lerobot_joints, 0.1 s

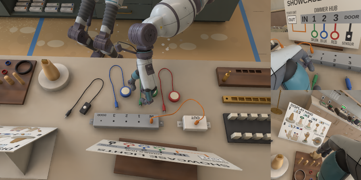R joints 153 26 -81 118 84 -99 91, 596 72 322, 0 0 -100, 100 0 0, 119, tips 21 -14 152, 30 130 154, 6 130 155. L joints -17 77 55 124 51 -74 92, 607 592 42, 27 -20 -94, -52 -86 4, 26, tips 24 -26 134, 25 -91 135, 9 -54 93. Torso joints 269. Camera 975 750 820, -44 -20 -88, -42 91 0
{"right_j1.pos": 152.9, "right_j2.pos": 25.7, "right_j3.pos": -80.5, "right_j4.pos": 118.4, "right_j5.pos": 83.7, "right_j6.pos": -98.7, "right_j7.pos": 91.5, "right_grip.pos": 100, "right_thumb_x.pos": 21.3, "right_thumb_y.pos": -13.5, "right_thumb_z.pos": 151.9, "right_index_x.pos": 30.0, "right_index_y.pos": 129.6, "right_index_z.pos": 153.6, "right_middle_x.pos": 5.7, "right_middle_y.pos": 130.2, "right_middle_z.pos": 154.5, "left_j1.pos": -16.9, "left_j2.pos": 77.1, "left_j3.pos": 55.3, "left_j4.pos": 123.5, "left_j5.pos": 50.7, "left_j6.pos": -73.8, "left_j7.pos": 91.9, "left_grip.pos": 22, "left_thumb_x.pos": 24.1, "left_thumb_y.pos": -26.1, "left_thumb_z.pos": 133.6, "left_index_x.pos": 24.7, "left_index_y.pos": -90.6, "left_index_z.pos": 135.3, "left_middle_x.pos": 8.9, "left_middle_y.pos": -54.3, "left_middle_z.pos": 92.9, "t1.pos": 269.4}

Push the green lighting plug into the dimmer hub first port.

{"right_j1.pos": 152.9, "right_j2.pos": 25.7, "right_j3.pos": -80.5, "right_j4.pos": 118.4, "right_j5.pos": 83.7, "right_j6.pos": -98.7, "right_j7.pos": 91.5, "right_grip.pos": 100, "right_thumb_x.pos": 21.2, "right_thumb_y.pos": -13.5, "right_thumb_z.pos": 151.9, "right_index_x.pos": 30.0, "right_index_y.pos": 129.5, "right_index_z.pos": 153.6, "right_middle_x.pos": 5.7, "right_middle_y.pos": 130.2, "right_middle_z.pos": 154.5, "left_j1.pos": -16.8, "left_j2.pos": 77.5, "left_j3.pos": 53.7, "left_j4.pos": 123.5, "left_j5.pos": 50.5, "left_j6.pos": -74.7, "left_j7.pos": 97.7, "left_grip.pos": 22, "left_thumb_x.pos": 24.1, "left_thumb_y.pos": -25.7, "left_thumb_z.pos": 134.3, "left_index_x.pos": 24.7, "left_index_y.pos": -90.6, "left_index_z.pos": 135.2, "left_middle_x.pos": 8.9, "left_middle_y.pos": -54.0, "left_middle_z.pos": 92.6, "t1.pos": 269.4}
